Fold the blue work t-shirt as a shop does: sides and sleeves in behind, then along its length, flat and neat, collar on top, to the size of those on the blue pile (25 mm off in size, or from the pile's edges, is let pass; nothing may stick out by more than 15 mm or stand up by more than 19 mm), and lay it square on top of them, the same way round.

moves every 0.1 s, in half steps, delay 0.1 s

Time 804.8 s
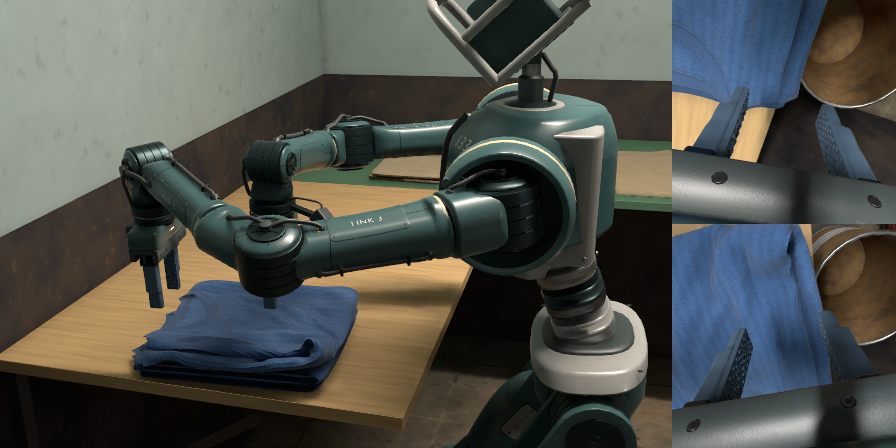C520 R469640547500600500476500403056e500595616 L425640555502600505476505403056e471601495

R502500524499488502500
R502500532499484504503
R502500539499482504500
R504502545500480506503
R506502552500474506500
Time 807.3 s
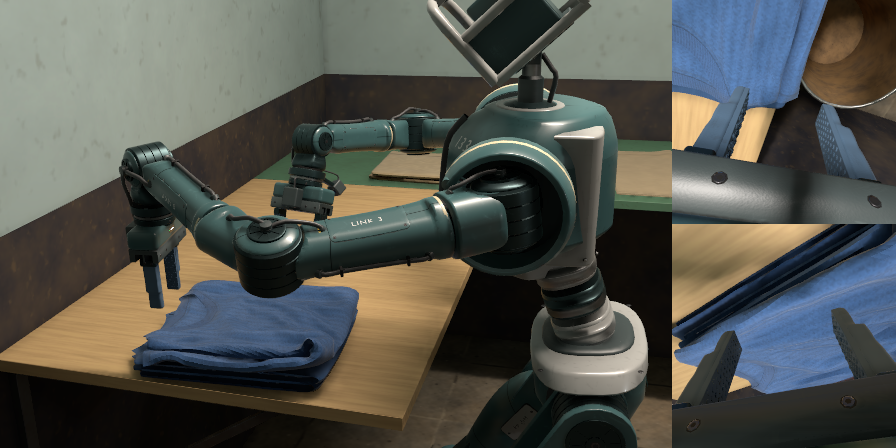C520 R472649615481591464584496446076e538607684 L425640555502600505476505403056e471601495

R502526545490472509503
R503526541491476506500
R501522535493478506504
R500520529495480505500
R498518525495484503500
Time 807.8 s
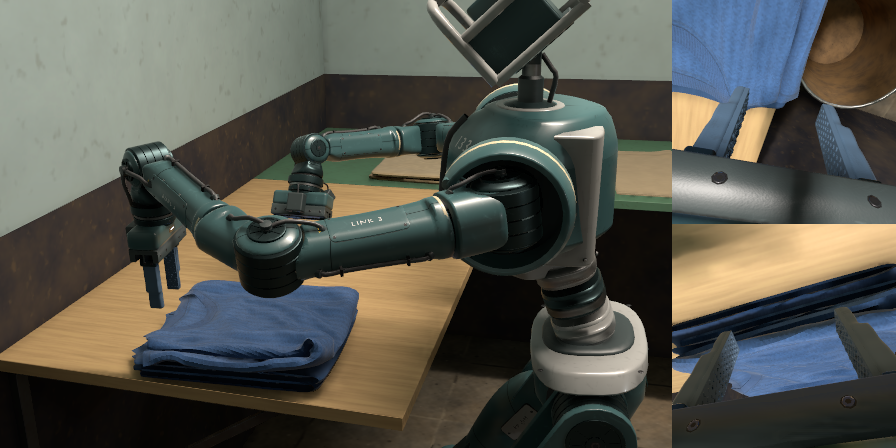C520 R472656627486586451595498469080e548611688 L425640555502600505476505403056e471601495

R499514519495488503500
R500508515497492503500
R500504508
R501502502500498500500
hold
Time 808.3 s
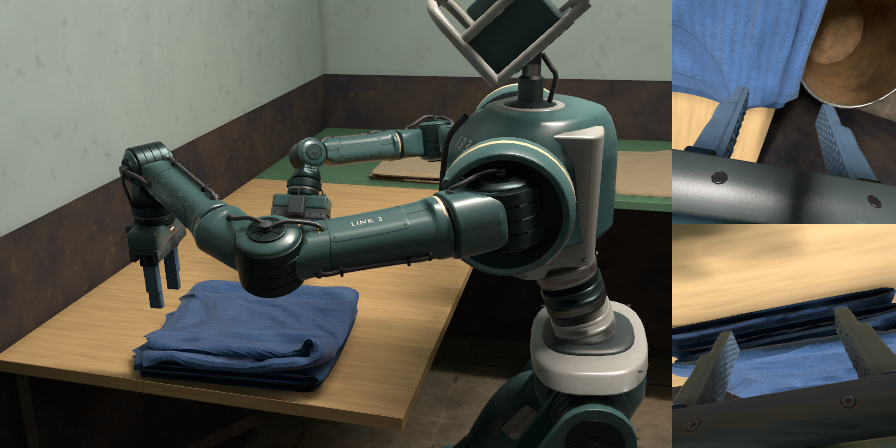C520 R472658630487585448597499476080e549612689 L425640555502600505476505403056e471601495

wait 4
R499498498
hold
hold
hold
R499502504498500501503
R498504509494500502507
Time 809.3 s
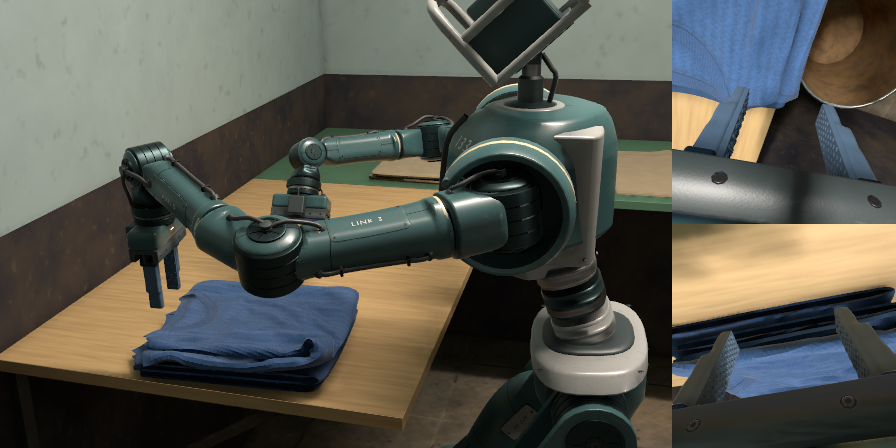C520 R472658630488584448597499476081e549612689 L425640555502600505476505403056e471601495

R498506515488500503500
R497508519485500504505
R496508522485500504500
R496508522485500504506e516504504
R496508522483500505500e511504503
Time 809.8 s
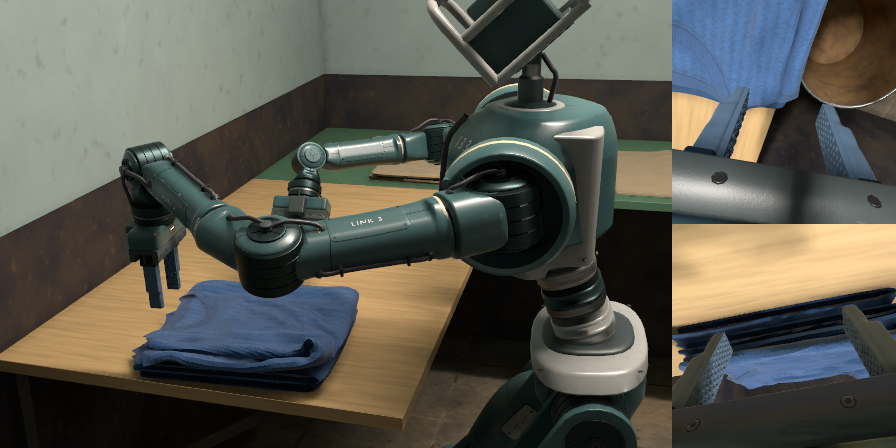C520 R471660635485576437597500476098e553614689 L425640555502600505476505403056e471601495

R496508522483500505505
R494508522483500505500
R496508522483500505505
R496508522485500504500
R496508522486500504500
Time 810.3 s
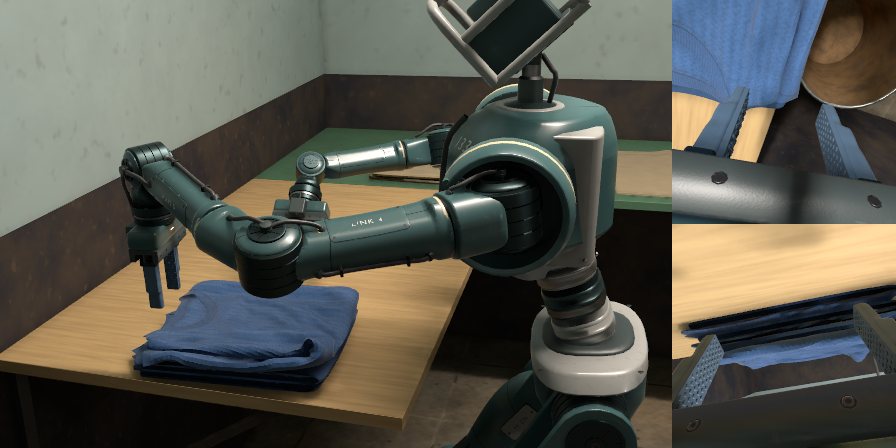C520 R470662641482565426597500476108e555617689 L425640555502600505476505403056e471601495

R496504516488500503500
R499504511490500503500
R500502506
hold
hold
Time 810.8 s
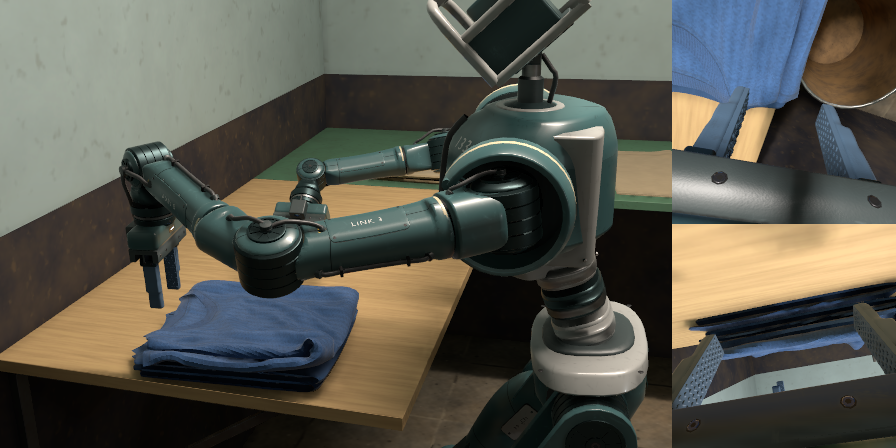C520 R469663644480559422597500476108e555619689 L425640555502600505476505403056e471601495

L499500498500504500500
L500500494501508502503
L501500487501510504500
L502500483503514503503
L503502481503518503500
L503502479502522506504
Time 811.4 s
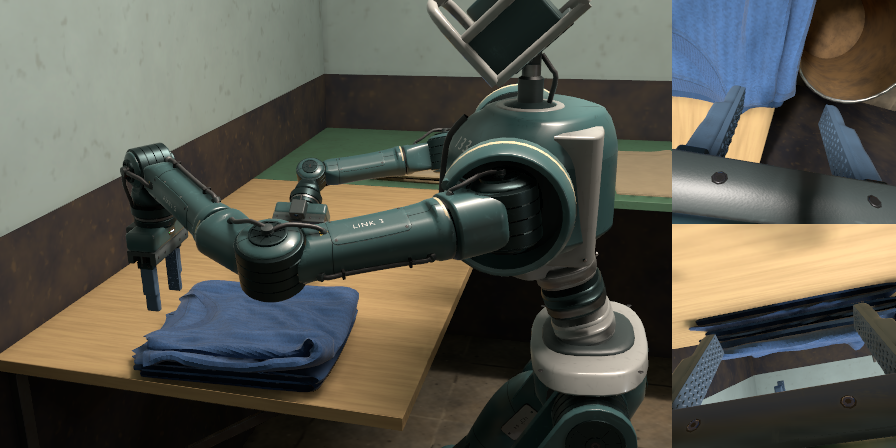C520 R469663644481559422597500476108e555619689 L425640553500600506469506405062e472601492

L504502476502526508500
L503504472504528507505
L504504470504530507500
L505504472504530507504
L505506474502530508500
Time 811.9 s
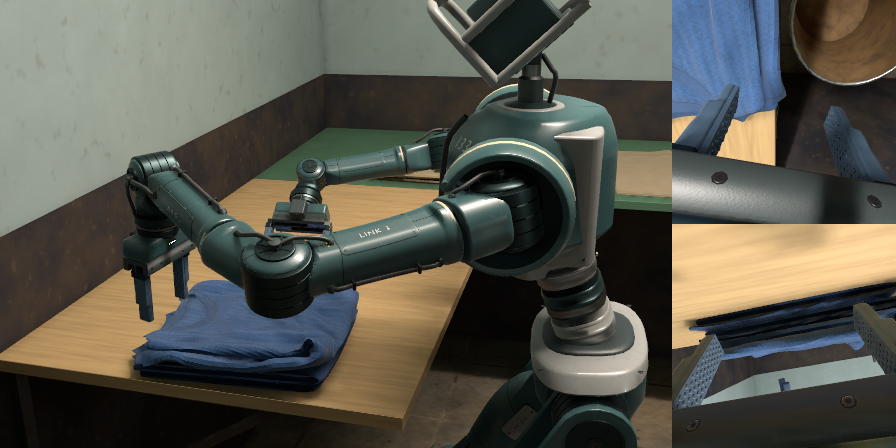C520 R469663644481559422597500476108e555619689 L426641546495599509446505416071e475603483

L505508474502530508504
L506506476504530507500
L508508475504530507504
L506508478503532510500e519500464
L506508478502530508504e518496466
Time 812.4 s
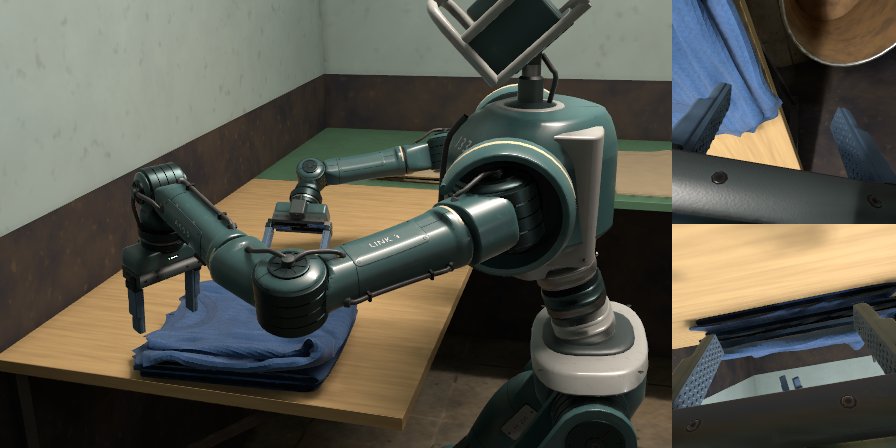C520 R469663644481559422597500476108e555619689 L428642539491599514425503434083e479605474

L509508481506530507500
L510508483509530504503
L510510483511530503500
L510512485513528503503
L510514485513528503500
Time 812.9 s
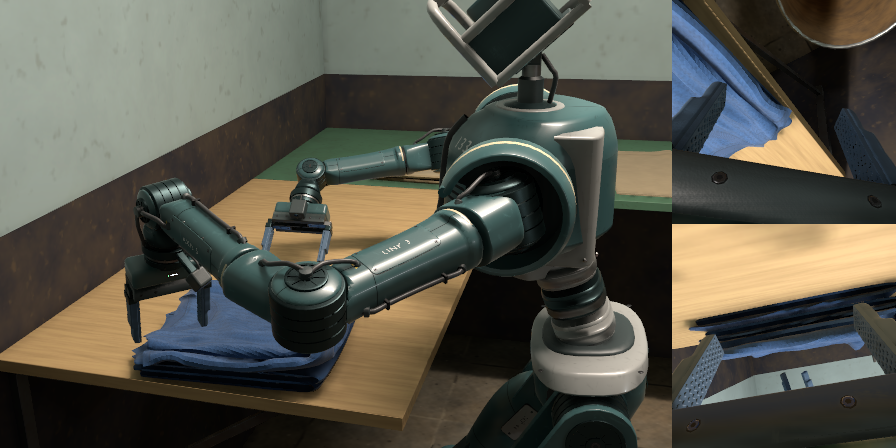C520 R469663644481559422597500476108e555619689 L430645533491596525408502461093e486606463

L512514484513528501503
L513516486513528501500
L513518486513530503504
L513518486513530503500
L513518486513528501503
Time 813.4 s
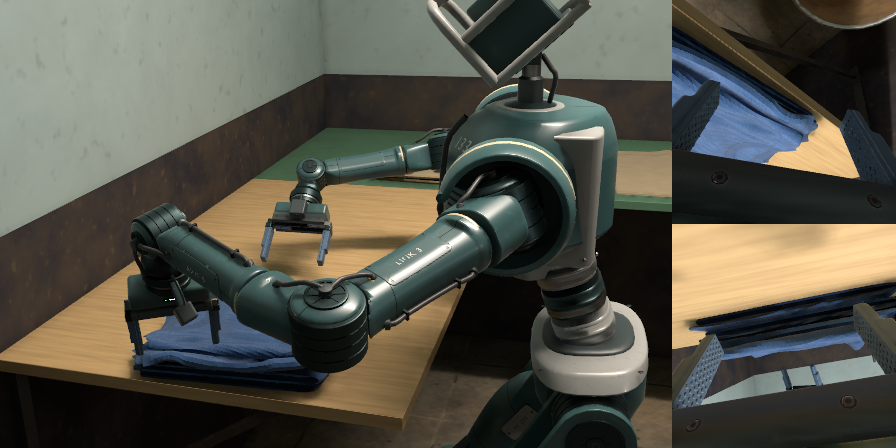C520 R469663644480559422597500476108e555619689 L434649529498592538401503488100e491609457

L515520488513528501500
L513522488513528503500
L512520491513526501500
L512518493511522501504
L511514493509518502500
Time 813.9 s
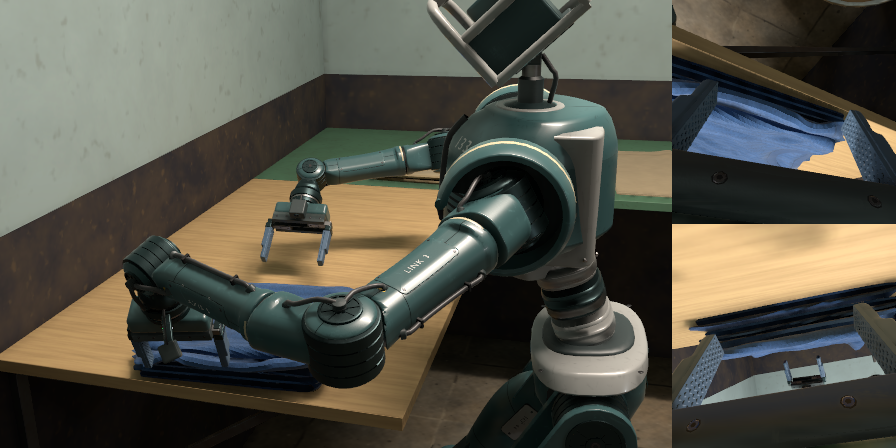C520 R469663644480559422597500476108e555619689 L437654527507588547401502511103e494611455

L509512494506516500500
L507510496504512501500
L506508498502508501500
L504504499502504499500
hold
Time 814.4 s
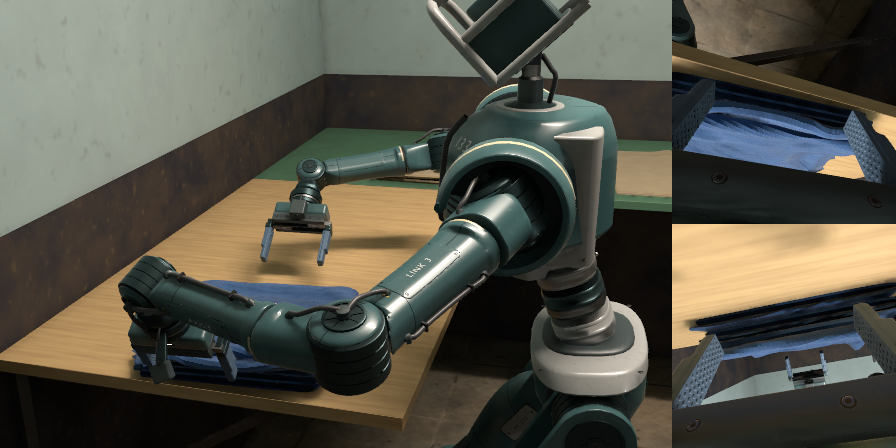C520 R469663644481559422597500476108e555619689 L439657525513585551403500524107e495612454

L500500500
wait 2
L498502499502500499500
L497504497508500498500
L499508496512500497500
L500512492516500498500
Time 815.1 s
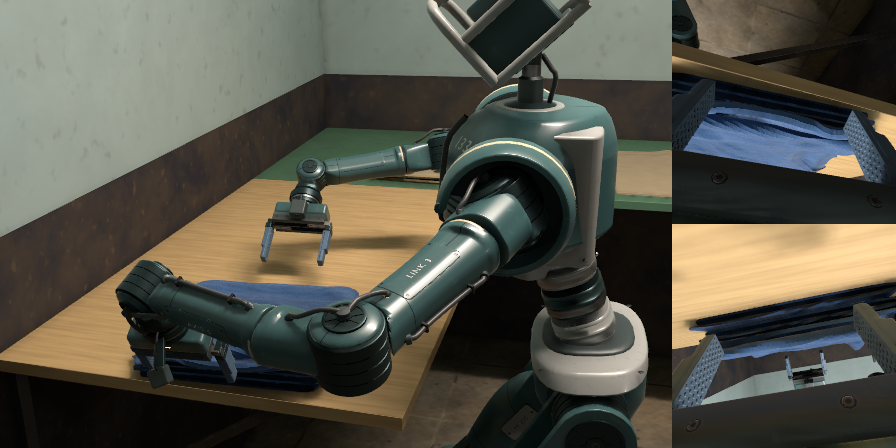C520 R469663644481559422597500476108e555619689 L439658525514583555403500525107e496613454

L498512492518500497500
L498512492519500495500
L498512494519500495500
L498514492519500495500
L497512490518500497500
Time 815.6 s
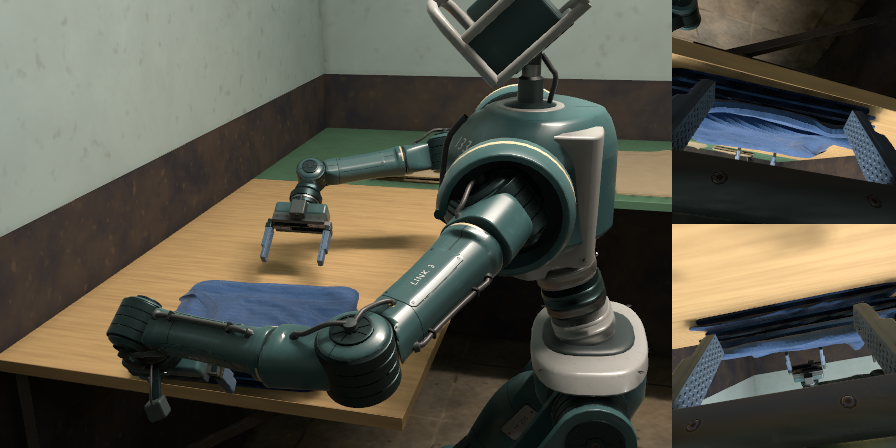C520 R469663644481559422597500476108e555619689 L439661523517573566403500524107e497616453

L498512492518500497500
L498512492517500495500
L498510492517500495500
L498508494514498496500
L501506496510500497500e501502502
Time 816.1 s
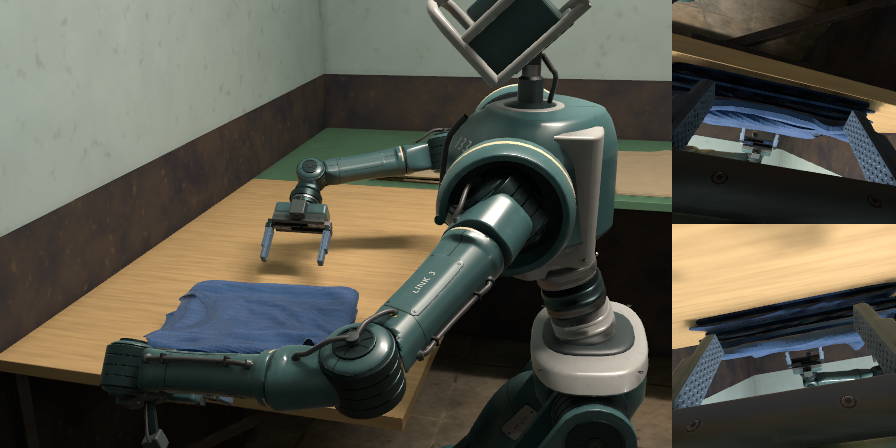C520 R469663644481559422597500476108e555619689 L438664521519560578403500524107e498620454

hold
L498500499502500499500
hold
L500500500
hold
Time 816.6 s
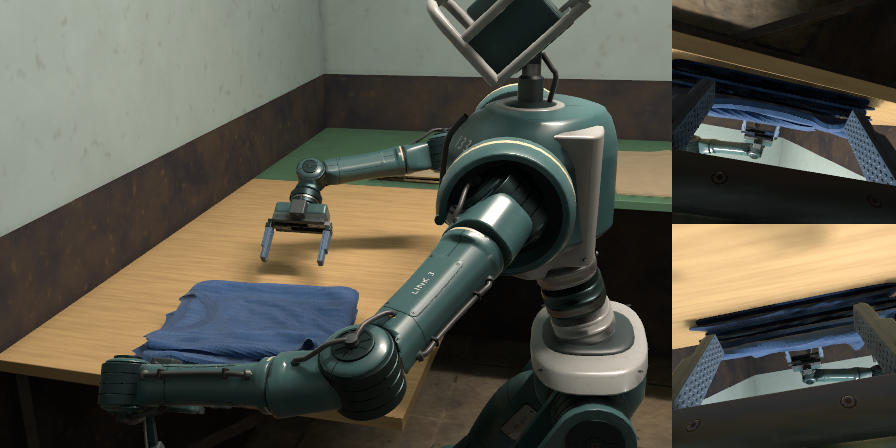C520 R469663644481559422597500476108e555619689 L438665520520556580403500524107e498620455

hold
L501500502499498496500
L502498506498496494496
L503496510499494490500
L503496510498492486497
L501494512499492482500
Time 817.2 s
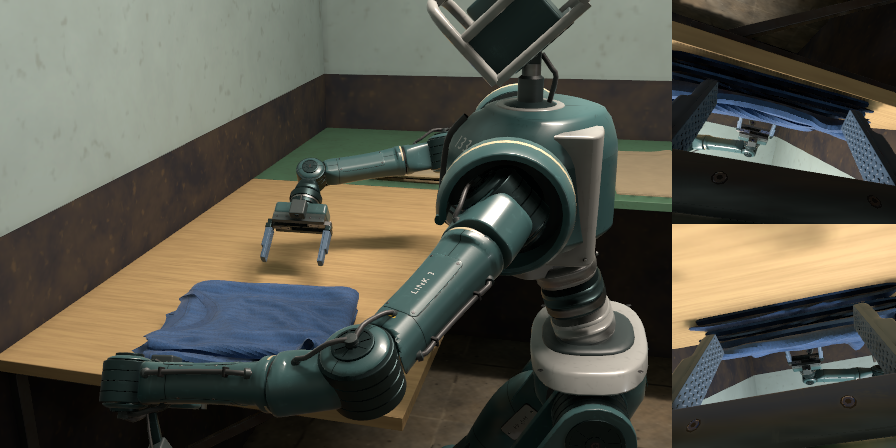C520 R469663644481559422597500476108e555619689 L438664521520556581402506521100e498620455

L502492516498490478495
L505492517498488476500
L506490521497486474495
L504490522497486472500
L504490522497486472496
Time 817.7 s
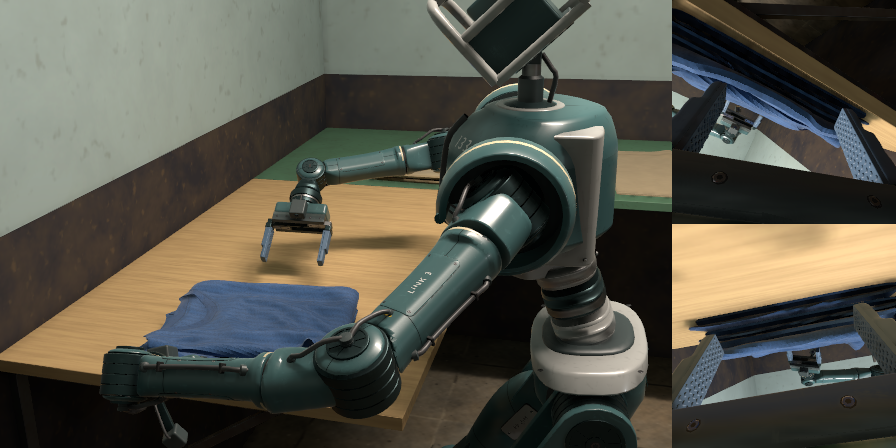C520 R469663644481559422597500476108e555619689 L439662526524553582404528510090e497621456

L503490520497486472500
L503490520499484471495
L504490522499484471500
L504492522497486472495
L504490522497486472500e493494504
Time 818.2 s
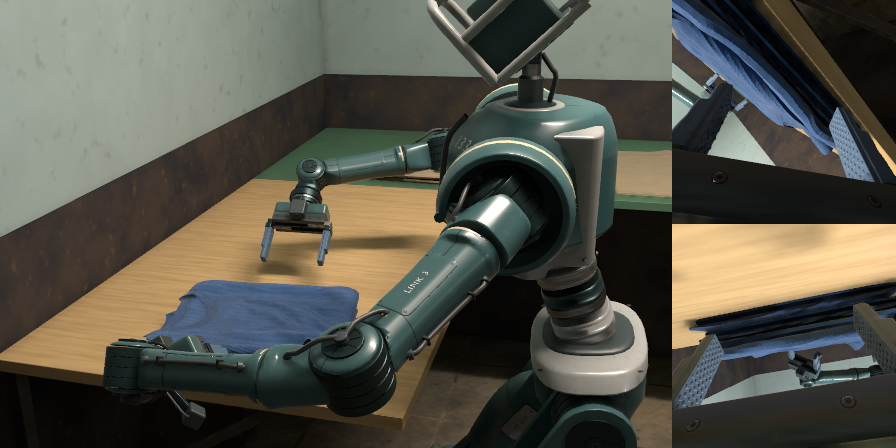C520 R469663644481559422597500476108e555619689 L441659532526548584416555495076e495621458

L504490522499486471496e494492502
L503490520497486472500e498494501
L503490520497486472495
L502488522499486471500
L504490522499486471495
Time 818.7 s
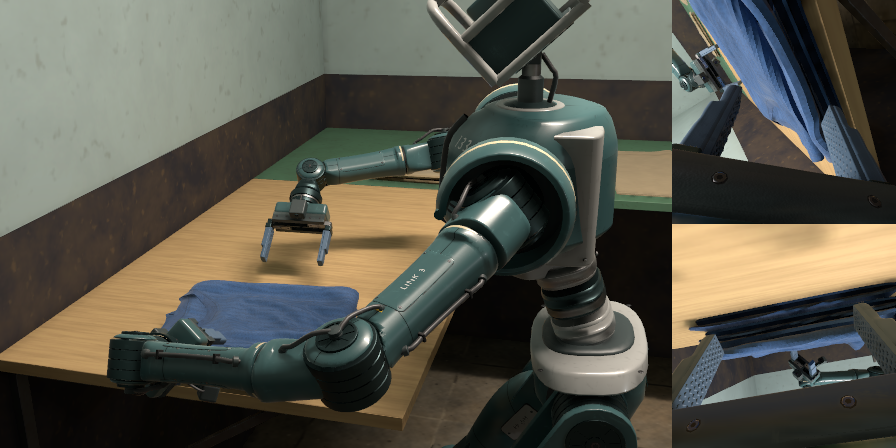C520 R469663644481559422597500476108e555619689 L441657537527544586433573484067e494620459

L504490522497484472500
L503490520497484472496
L503490520497486472500
L502490522497486472495
L502490522497486474500
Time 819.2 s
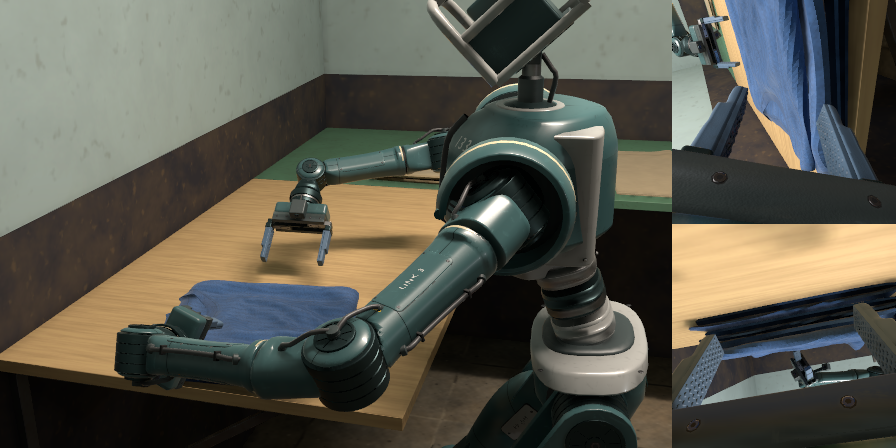C520 R469663644481559422597500476108e555619689 L442654543526539588458587474054e494620459

L503492520499486473496
L503492518500486475500
L502494516498488478500
L502494514497490480500
L501494512498492484497
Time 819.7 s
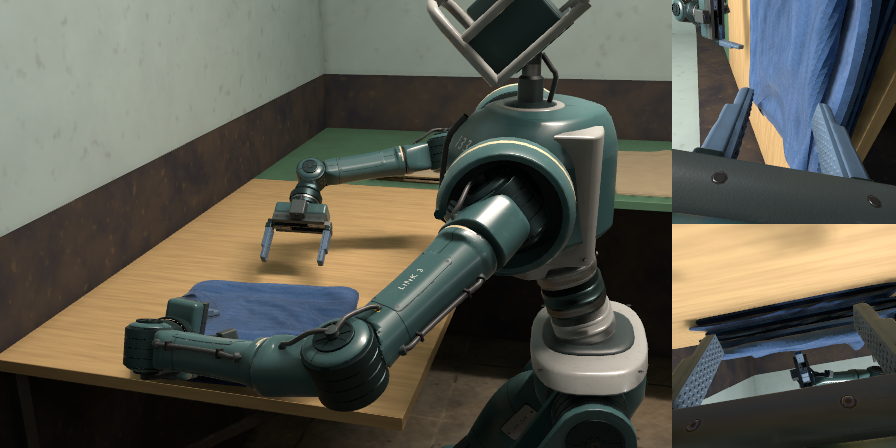C520 R469663644481559422597500476108e555619689 L443651549524535590484593468049e494620460

L500496508499494488500
L500496506500496492500
L501498504
hold
L499500498500500500500
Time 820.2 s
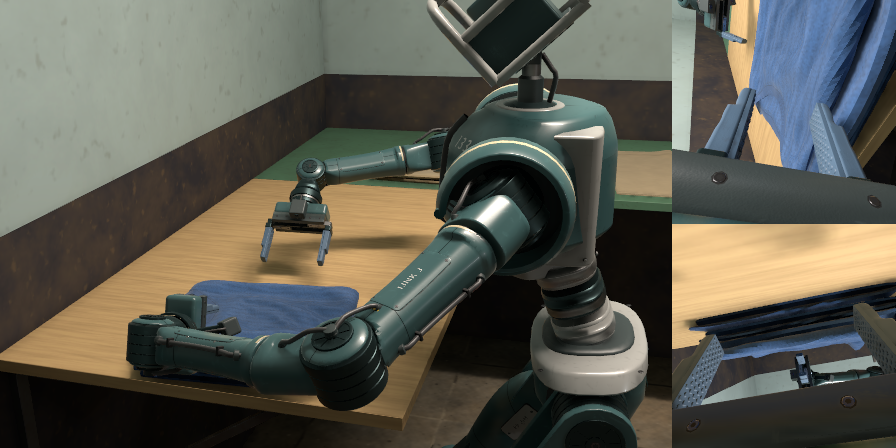C520 R469663644481559422597500476108e555619689 L443651550523534591491594467046e493620460

L499500498
L500500500
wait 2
L500502500
L500504500
L501506502
L501508504
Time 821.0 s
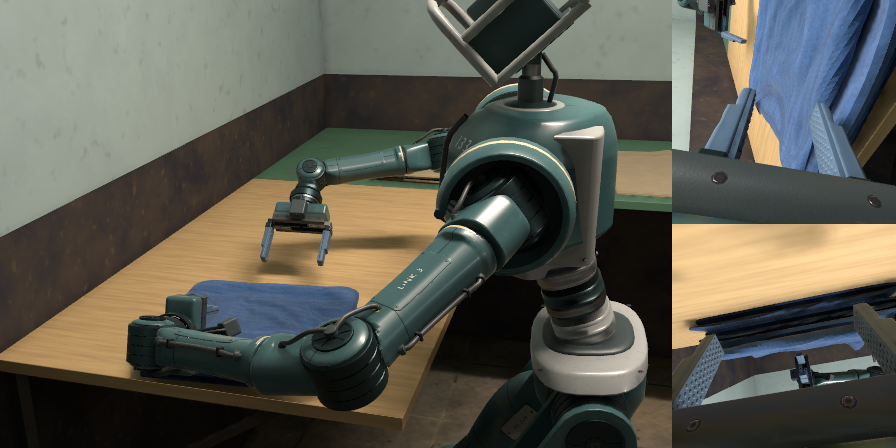C520 R469663644481559422597500476108e555619689 L443651550523534591491594467046e493621460

L501512504
L501512504
L499510504e497498503
L499510502
L499510502500498500500
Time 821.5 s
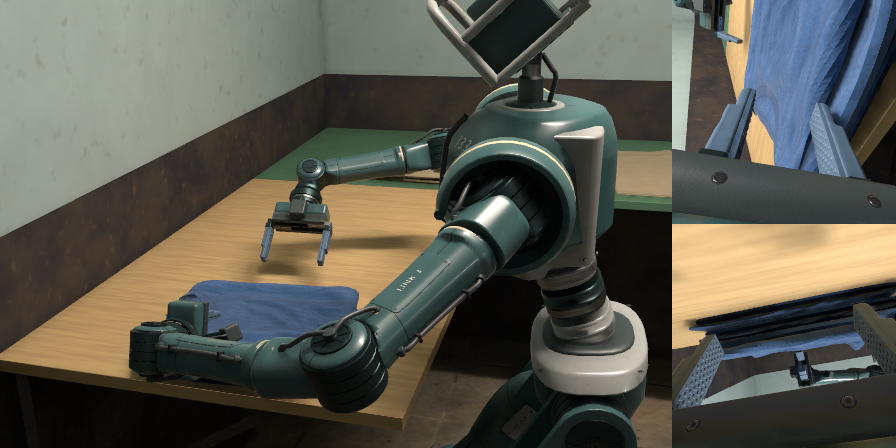C520 R469663644481559422597500476108e555619689 L443654551523534591492594467046e493621461

L501512504
L503510503
L501510504
L501510504
L501510502
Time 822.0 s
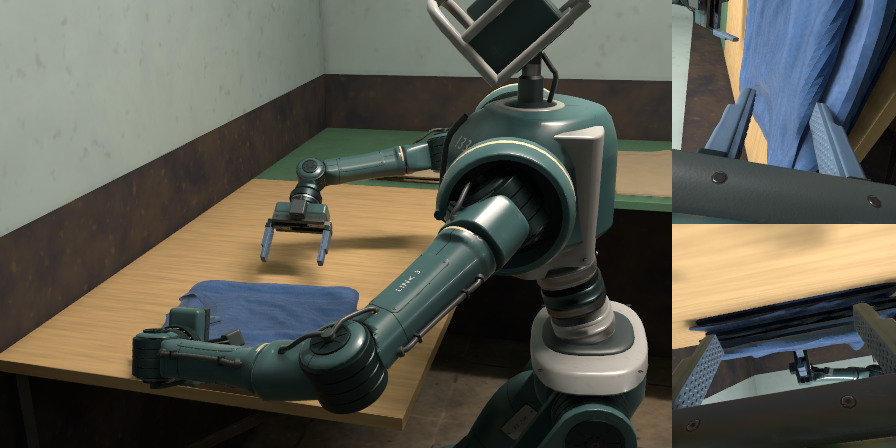C520 R469663644481559422597500476108e555619689 L444657552522534591492594467046e493622461

L500510500
hold
L501504502
hold
hold
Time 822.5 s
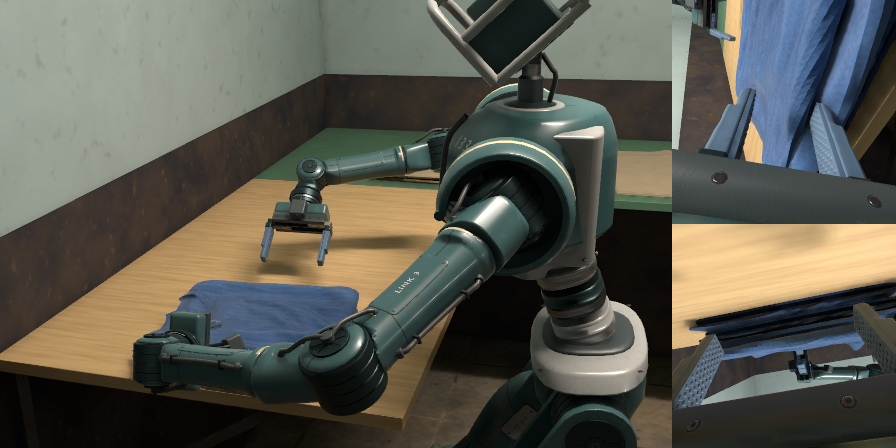C520 R469663644481559422597500476108e555619689 L444658552522534591492594467046e493623462

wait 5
L501500502
L502500506
L502500508
L503502510
L503502510
